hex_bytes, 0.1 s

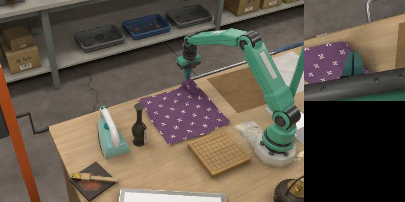R 210 1196 1556, 0 100 0, 89 0 45, 2. Camera 1290, 2 66 75, 100 -2 0

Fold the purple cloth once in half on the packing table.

78170A79D800800800FDF
